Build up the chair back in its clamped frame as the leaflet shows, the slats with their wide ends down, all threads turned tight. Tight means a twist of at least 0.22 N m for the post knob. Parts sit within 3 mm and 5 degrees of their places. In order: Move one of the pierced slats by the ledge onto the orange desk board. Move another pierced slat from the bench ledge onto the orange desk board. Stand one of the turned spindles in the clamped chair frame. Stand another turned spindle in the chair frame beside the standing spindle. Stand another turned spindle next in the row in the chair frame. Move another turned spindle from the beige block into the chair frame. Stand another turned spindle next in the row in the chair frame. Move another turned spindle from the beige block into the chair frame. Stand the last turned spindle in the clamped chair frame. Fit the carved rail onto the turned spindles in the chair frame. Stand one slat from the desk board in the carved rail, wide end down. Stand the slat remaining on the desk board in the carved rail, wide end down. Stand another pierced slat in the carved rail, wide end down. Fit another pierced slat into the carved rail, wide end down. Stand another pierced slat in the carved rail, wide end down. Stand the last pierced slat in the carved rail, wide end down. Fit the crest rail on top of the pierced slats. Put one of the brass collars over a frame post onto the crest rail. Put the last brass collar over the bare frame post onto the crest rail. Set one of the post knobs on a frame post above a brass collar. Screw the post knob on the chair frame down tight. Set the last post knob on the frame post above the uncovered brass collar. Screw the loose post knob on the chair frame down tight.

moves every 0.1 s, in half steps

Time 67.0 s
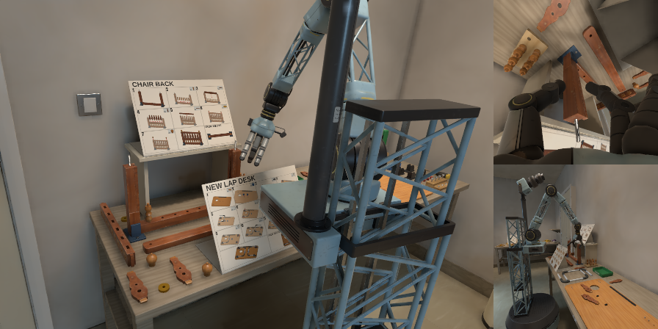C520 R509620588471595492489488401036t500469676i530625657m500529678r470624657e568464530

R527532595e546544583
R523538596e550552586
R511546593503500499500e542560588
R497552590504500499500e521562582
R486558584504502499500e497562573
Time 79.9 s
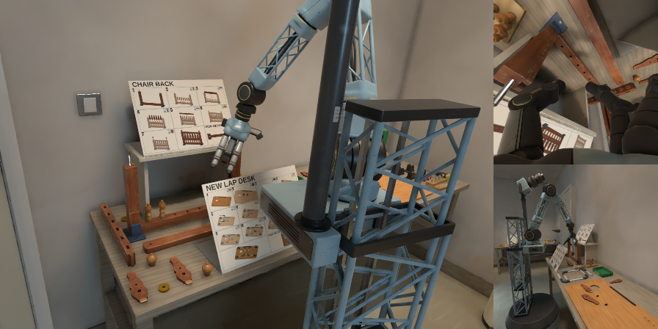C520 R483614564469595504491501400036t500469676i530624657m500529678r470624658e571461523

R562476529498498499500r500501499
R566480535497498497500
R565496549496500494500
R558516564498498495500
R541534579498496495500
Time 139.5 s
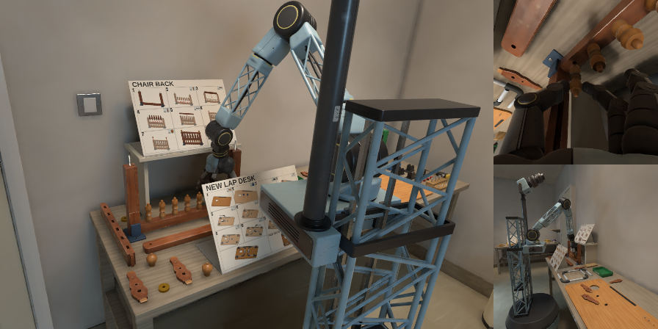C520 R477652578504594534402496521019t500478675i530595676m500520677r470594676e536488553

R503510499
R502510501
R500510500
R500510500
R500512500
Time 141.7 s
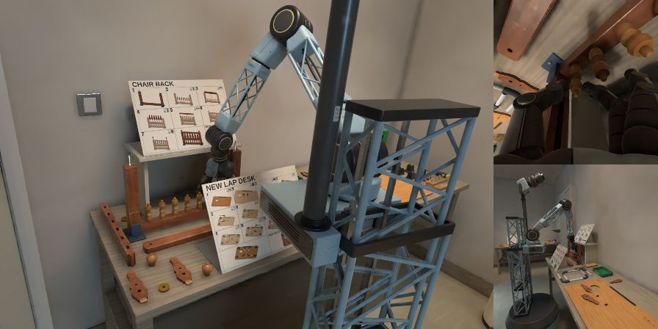C520 R477657578504594534402496521023t500476676i530595676m500523677r470594676e534491555

R499462497t500492500i500515491m500507500r500516492
R498454489t500494500i500517491m500506500r500520489
R492456474i500516490
R485460458i500516489r500516489
R481464448i500512490r500511492
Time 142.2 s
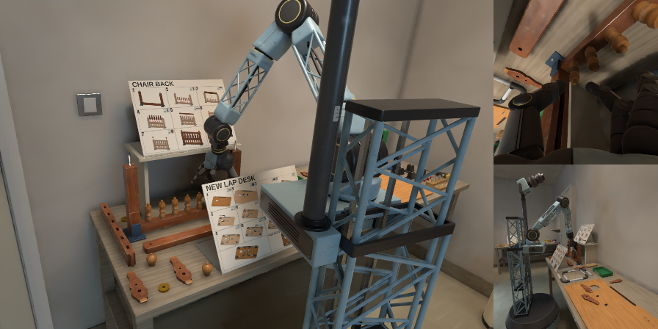C520 R476646573504594535402496521036t500469676i530614665m500529678r470615664e537483547

R481472448i500510492r500509493
R484476456e497486480
R488480464i500505496r500503497e499490485
R489484471r500502498e498492487
R493490485
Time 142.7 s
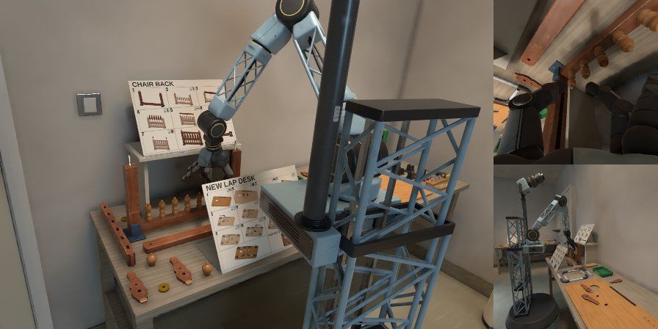C520 R471639561504594535402496521036t500469676i530624658m500529678r470623659e536479541

Ri500501499
R502500501r500503497
hold
Rt500499500m500501500
Rt500491504i500495504m500509504r500498502
Rt500471507i500485512m500529506r500487510
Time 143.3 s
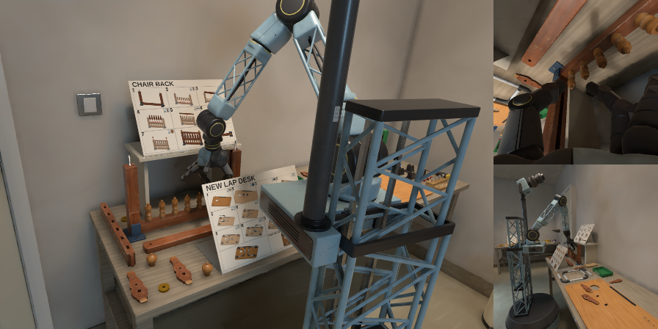C520 R471639560504594534402496521040t500468676i530624658m500531678r470622659e536479541

Rt500451504i500475517m500542504r500476516
Rt500448498i500473517m500551497r500476515
Ri500479511r500481510
R500500500t500479494i500488505m500521495r500488505
Rt500489496
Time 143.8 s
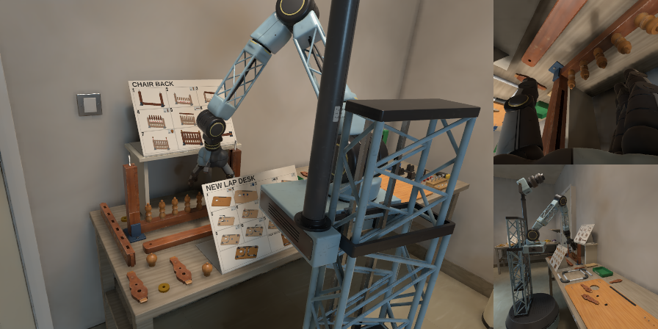C520 R471639560504594534402496521152t500412678i530592678m500588679r470594677e536479541

Rt500494497
R498498499t500499498i500498500m500499499r500497500
R484488490498498499500t500505499i500495500m500495500r500495500
R470474478497494497500t500508500i500492500m500492500r500492500
R456462469495492496500t500510500i500490500m500491500r500490500
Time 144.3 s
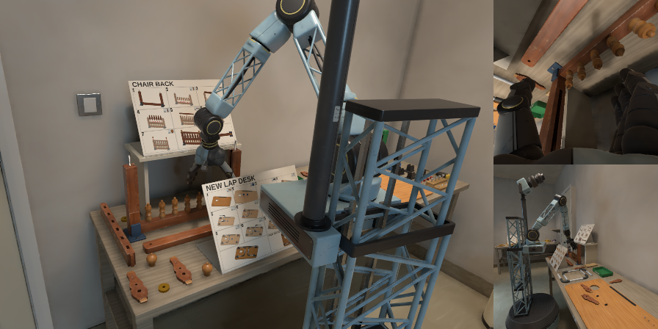C520 R468636558504594533402497519149t500413676i530585678m500585679r470585678e535478540

R445456463493490495500t500510500i500490500m500490500r500490500
R439448458492486493500t500509500i500489500m500490500r500490500e496500499
R432440454490486492500t500507500i500489500m500489500r500490500e495504502
R430436453489486494500t500506500i500489500m500490500r500489500e492504499
R430434453491486495500t500506500i500489500m500489500r500489500e486504497
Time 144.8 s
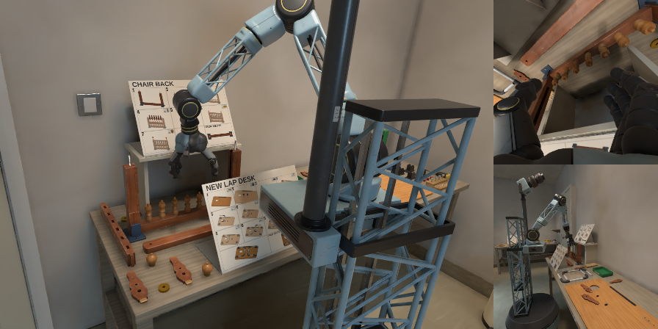C520 R451621546506596527400504507121t500425677i530569678m500569679r470569678e534478539

R429432455491486495500t500507500i500489500m500489500r500489500
R430432459489484494500t500508499i500489500m500489500r500489500
R431430462489482494500t500508499i500489500m500489500r500489500
R430430464489482494500t500509499i500488500m500489500r500489500e475516504
R428428463489482496500t500509500i500488500m500489500r500489500e470520506
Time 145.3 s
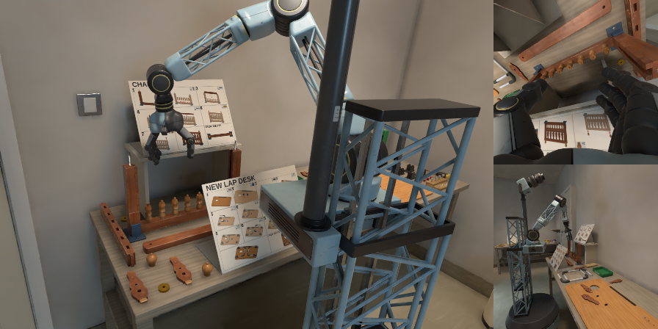C520 R431602535508598519401510491094t500435676i530552678m500553678r470553678e528480538

R427430467489480496500t500510500i500488500m500489500r500488500e465524509
R420440475489478496500t500511500i500489500m500488500r500488500
R409454482486476497500t500511500i500488500m500488500r500488500
R400480489484474498500t500510500i500495500m500494500r500495500
R398504495484472498500t500510500i500494500m500495500r500494500e420580522
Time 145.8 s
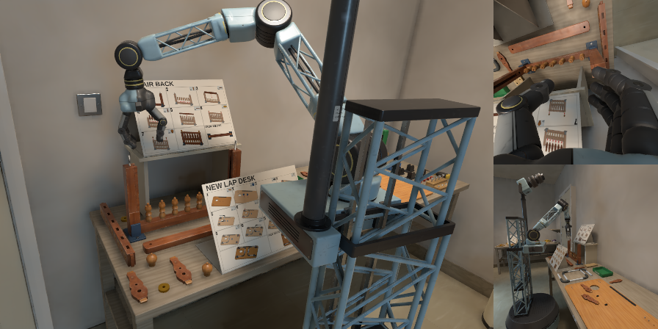C520 R408588528508599508406511468064t500449676i530536678m500537679r470537679e514491541

R398530499485470501500t500511500m500496500e416592520
R404550501485472501500t500512500e419594513
R420570503485480501500t500501500e428592510
R433586508487486502500t500504499i500497499m500496499r500496499e441588510
R449598511489494502500t500502500i500499500m500499500r500499500e452584515
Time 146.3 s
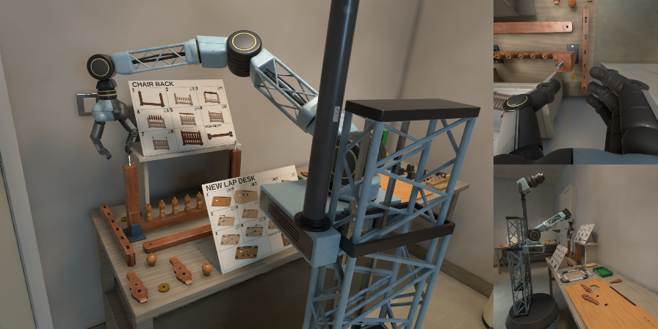C520 R385603527509599495415505447051t500459676i530532678m500533678r470533678e493516545

R464604510489500500500t500505500e463578514
R476608508491502501500t500505500i500501500m500501500r500501500e469576516
R478610507491500501500t500503500i500499500m500499500r500499500
R484606503494498500500t500502500i500501500m500501500r500501500
R492604499494496500500
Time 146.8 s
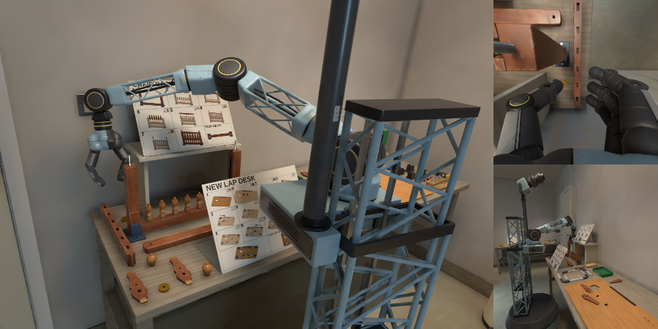C520 R378631529511598486416502446045t500464676i530532678m500532678r470532678e484537547

R497596497t500501500i500501500m500501500r500501500
R503586499497498503500e496548516
R503572497497498503500e498546516
R505562498
R504548495497500501500
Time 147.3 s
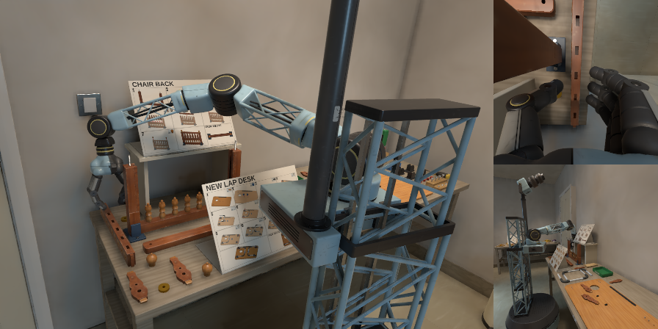C520 R378654528511598483417499444045t500465676i530533678m500533678r470533678e482550550

R504536495
R502520501499500502500
hold
hold
hold
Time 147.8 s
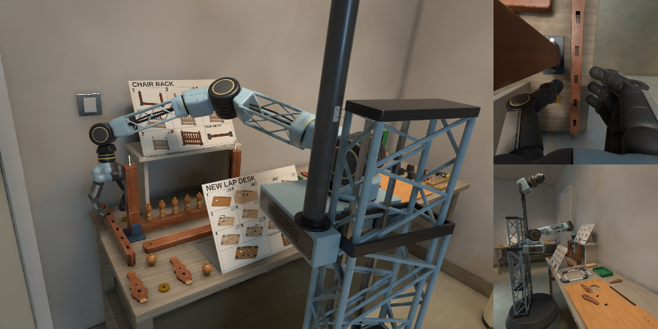C520 R378659527510598482417498444045t500465676i530533678m500533678r470533678e482552551

R501522498
R501544496
R500556494500498500500
R500550494
R502544494
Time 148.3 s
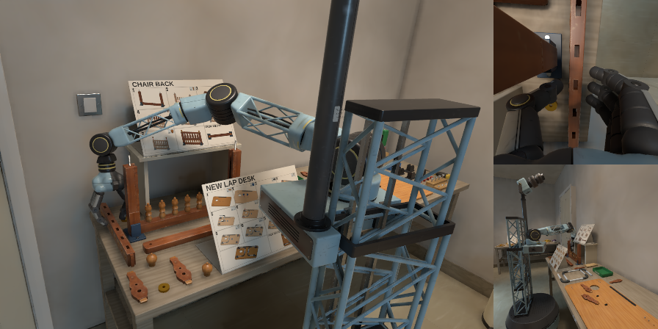C520 R378669526510598482418498444045t500465676i530533678m500533678r470533678e480558550

R501534496499500502500
R501518498e500520506
Re501510504
hold
hold
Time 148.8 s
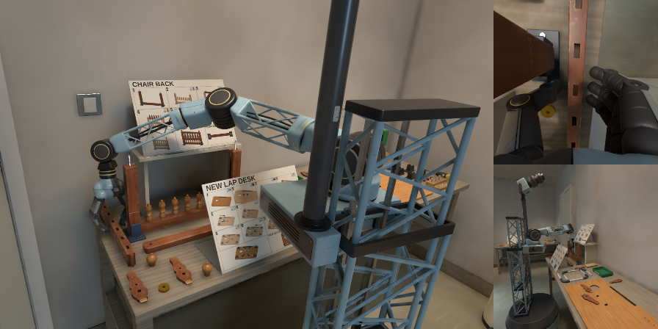C520 R378674526509598482418497443045t500465676i530533678m500533678r470533678e479561550

Rt500502500i500498500m500498500r500498500
Rt500505500i500495500m500494500r500494500
Rt500509500i500491500m500491500r500491500
Rt500511500i500489500m500489500r500489500
Rt500512500i500488500m500488500r500489500
Rt500503499i500498499m500498499r500498499
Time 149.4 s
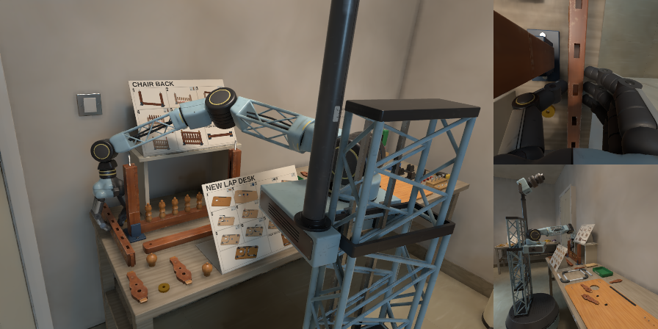C520 R378674526509598482418497444024t500475676i530522678m500522679r470522678e480561550

Rt500511496i500495498m500495498r500495498
Rt500520491i500491496m500490496r500490496
R500496500t500525488i500487495m500487495r500486495
R500476500t500524489m500487495
R499454497i500487495m500486495r500486495
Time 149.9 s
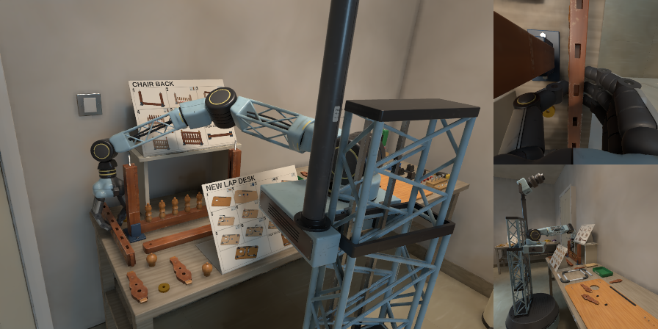C520 R378673526509598482418497443020t500478675i530521677m500521678r470521677e480560550

R489434490500504500500t500523490
R476424478501510498500
R467414467503516499500e489460472
R471408457502522501500
R486402457502530501500
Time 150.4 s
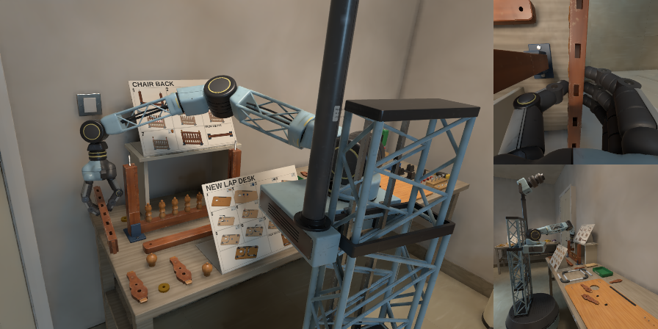C520 R372652519507598482412498453020t500478675i530521677m500521678r470521677e478549545

R500400453502536501500
R510400450501536503500e529416496
R516402450499534504500e534420500
R523406449495530502500e537422498
R526408446493526502500e538424495
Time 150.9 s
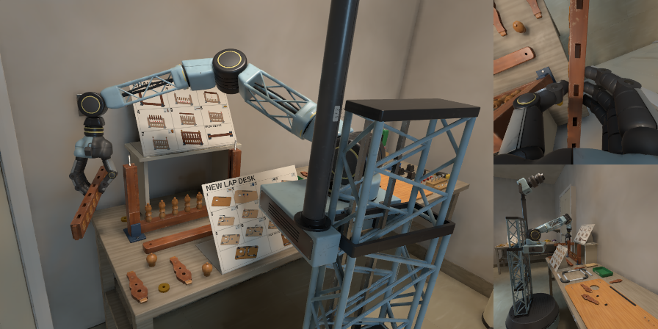C520 R374626506498598482401495484020t500478675i530521677m500521678r470521677e486526543

R528406446495526502500e537426492
R531406450496526501500
R532406452497526497500
R532406452499528496500
R532406452505534491500
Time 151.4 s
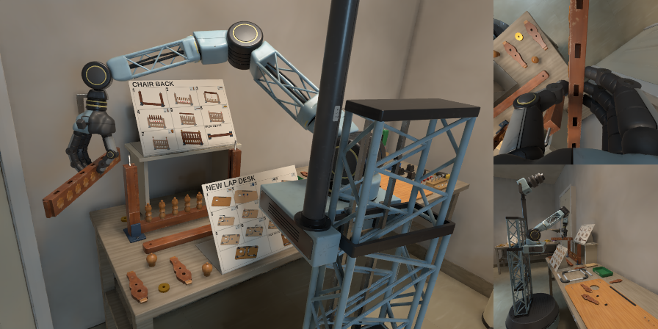C520 R382601492493598481401495510020t500478675i530521677m500521678r470521677e496505537

R536410460509538488500e524430445
R556430493507538488500e544436471
R576456532500538489500e568440501
R586476561496534494500e585446523
R585490569494530500500
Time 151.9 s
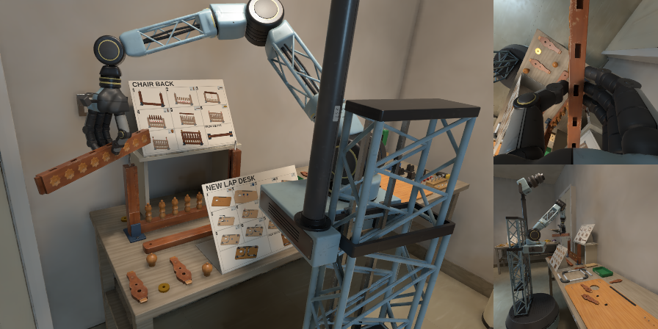C520 R398585494496599487410502544020t500478675i530521677m500521678r470521677e511486531

R582502572496532505500
R580508574500534506500
R573510567502534507500e587452495
R563510561504534508500
R553508553504532508500
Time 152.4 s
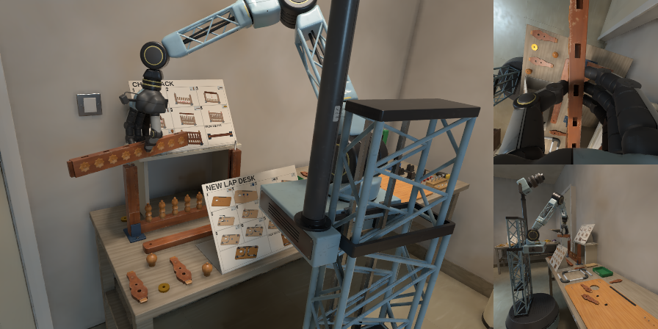C520 R418587512485598490428496570020t500478675i530521677m500521678r470521677e535472531

R544504544502530507500
R534502536501526504500
R526502527501518503500
R515500512499510502500
R505498504
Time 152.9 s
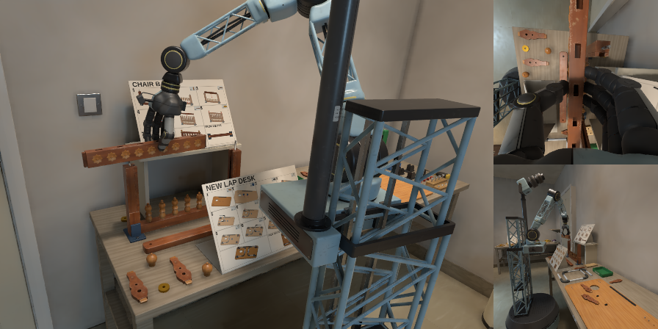C520 R427588520479598494444493583020t500478675i530521677m500521678r470521677e544466526

hold
hold
R513496517
R524496539
R535498557e532500518
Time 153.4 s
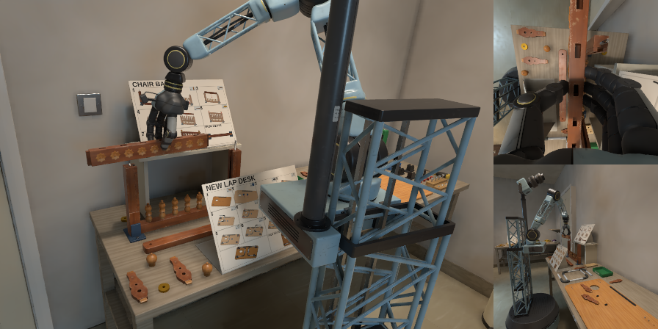C520 R429588525479598494444493583020t500478675i530521677m500521678r470521677e547466526

R539498568e537502522
R544500578e541502521
R550502584e543502522
R552508585e540504525
R548512579502500501500e535508526
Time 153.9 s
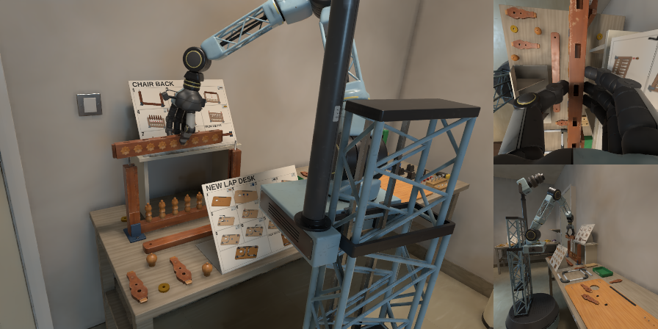C520 R441589546479598494444493583020t500478675i530521677m500521678r470521677e557467533

R541520568
R534526557
R525532543
R518536528
R508532514
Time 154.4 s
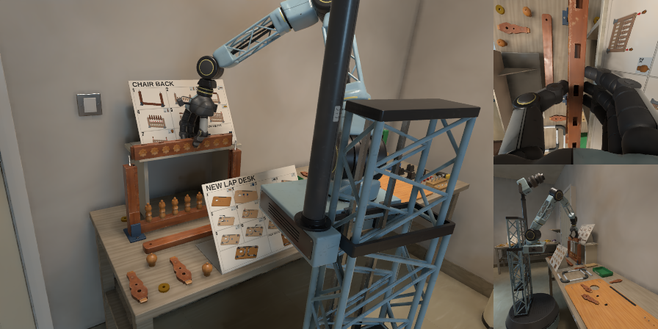C520 R450597560479598494444492583020t500477675i530521677m500521678r470521677e562470540

R502524505
R502512501
hold
hold
hold
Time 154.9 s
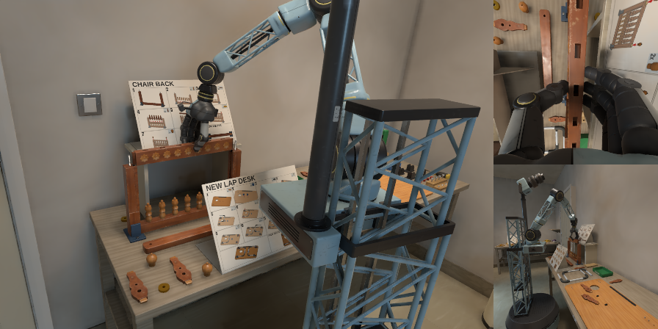C520 R450601561479598495444492583020t500477675i530521677m500521678r470521677e561471541

R500498500
R500502500
R500504500
R500506500
R501508498
R501508498
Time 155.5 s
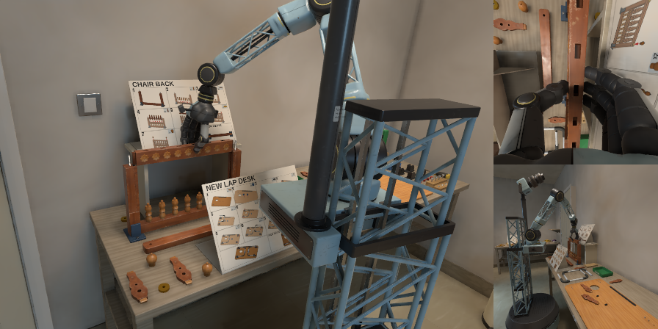C520 R450602561479598495444492583020t500477675i530521677m500521678r470521677e560472541

R498510499
R500498500
R498494499
hold
hold
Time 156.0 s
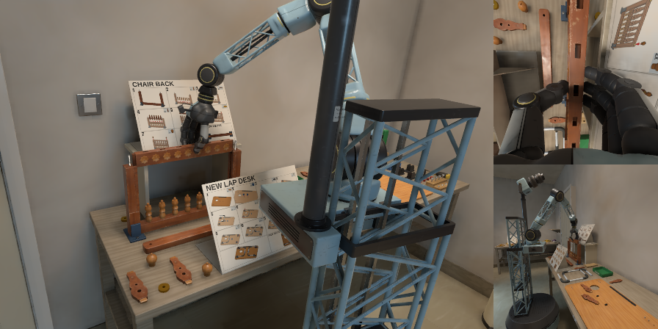C520 R450603561479598495444492583020t500477675i530521677m500521678r470520677e560472541

hold
hold
hold
R500500500
R502500501
Rt500522491i500486496m500485495
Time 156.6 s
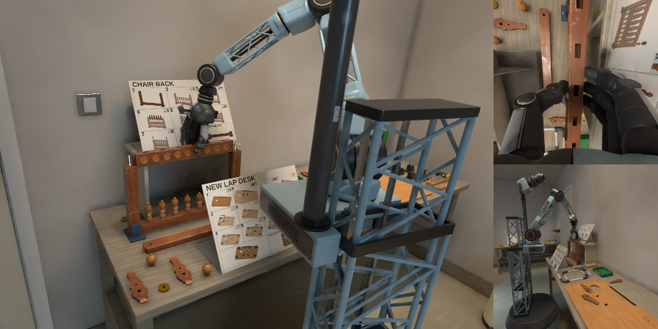C520 R450603561479598495444492583020t500477675i530521677m500521678r470521677e560472541

R504498501
R505498504
hold
R502498501
R501498498
R499498497
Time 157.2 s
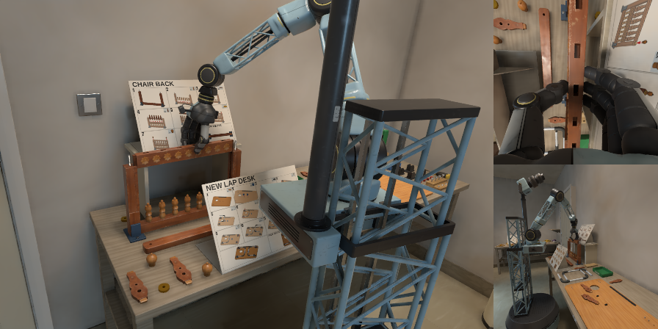C520 R450603561479598495444492583020t500477675i530520678m500520678r470520677e560472541

R497498497
R496498499
R496498499
R495498496
R493498495
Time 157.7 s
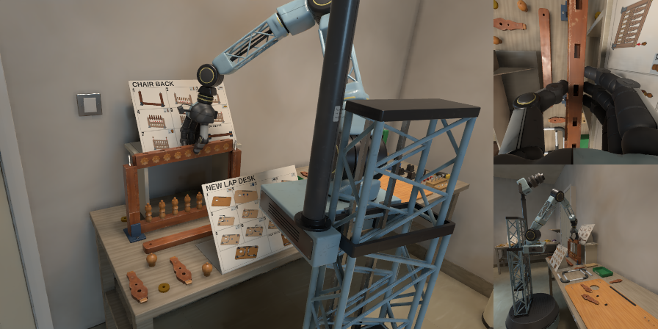C520 R450603561479598495444492583020t500477675i530520678m500520678r470520677e559472541

R493498495499500502500
R500498500
hold
hold
hold
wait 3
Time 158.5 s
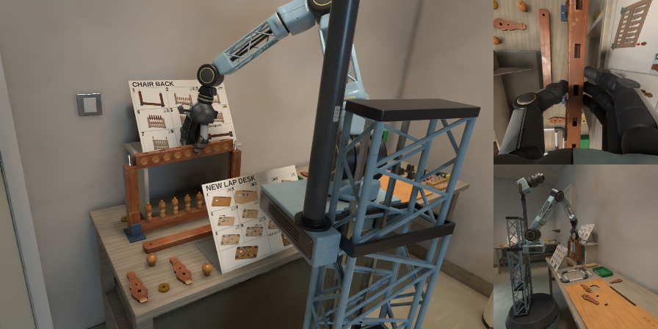C520 R450603561479598495444492583020t500477675i530520678m500520678r470520677e560472541

R499502497
R499506497
R499508497
R499506497
R498506499
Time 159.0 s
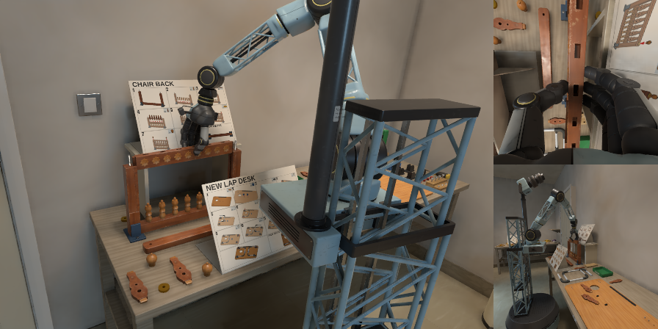C520 R450605560479598495444492583020t500477675i530520678m500520678r470520677e559472542

R498506499
hold
hold
hold
R498504499501500503500
R498520499506500506500
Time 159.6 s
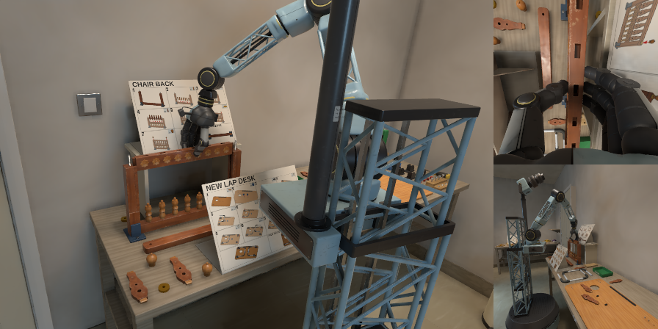C520 R450606560478597495445492583020t500477675i530520678m500520678r470520677e559472542

R499534497511500510500
R499544497518500515500
R499550497522498516500
R499554497519498513500
R498566499512500509500t500525489i500487495m500487495r500488496
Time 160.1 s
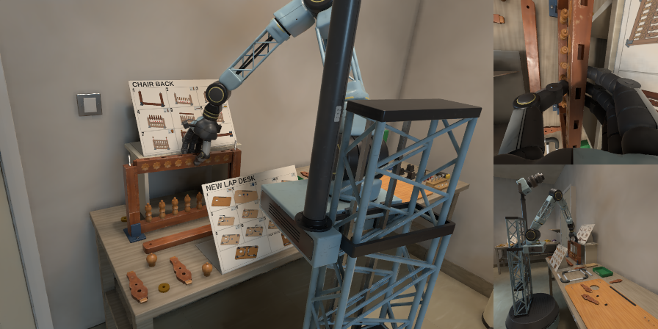C520 R451617560467594508446474580020t500477675i530522678m500520678r470519677e553469536

R497562501506500506500
R497548501506500506500
R499558502506500502500
R497562501504500501500
R500558500
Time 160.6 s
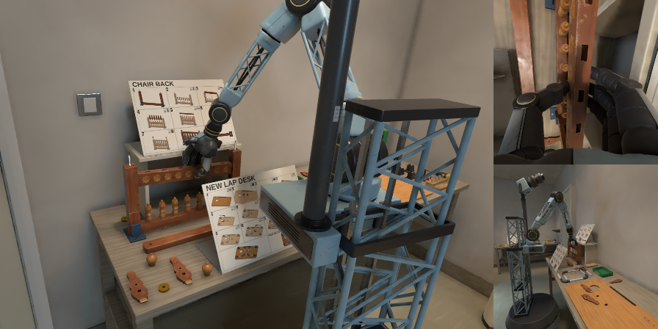C520 R451630559464592511447470579020t500479673i530524678m500522678r470521678e541471533

R499564502
R500544500
R501526498
R500526500t500522492
hold
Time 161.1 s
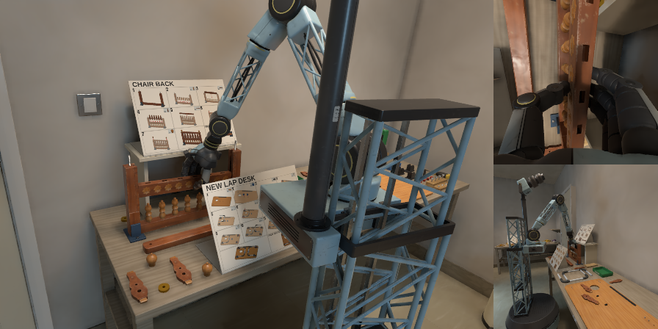C520 R451641559464593511447470579020t500479673i530524678m500523678r470521678e530475532

hold
hold
R500500500
R500504500
R500508500
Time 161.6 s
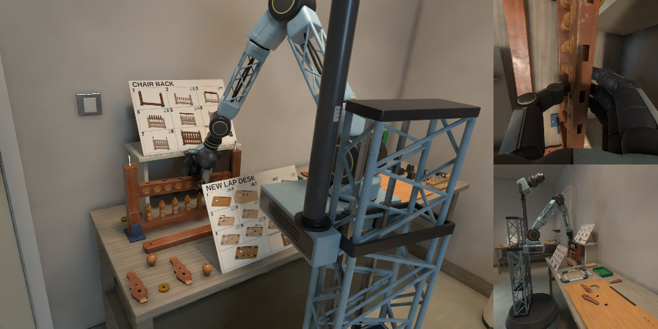C520 R451641559464593511447470579020t500480674i530524679m500523678r470521678e530475532

R500512500
R500498500500500500500
hold
hold
hold
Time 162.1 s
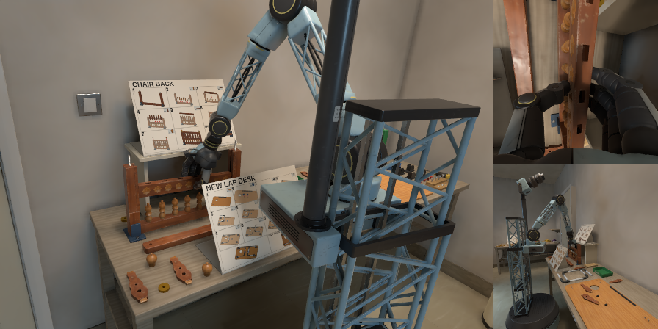C520 R451641559464593511447470579020t500479674i530524679m500523678r470522678e530476533

hold
hold
hold
R499500502504500501500
hold
R501500503
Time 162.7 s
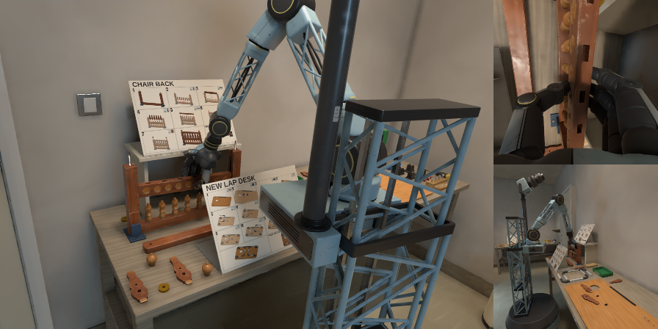C520 R451641559464593512447470579020t500479674i530524679m500523678r470522678e529475531

hold
hold
R499500502
hold
R498500499
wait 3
R499500502
hold
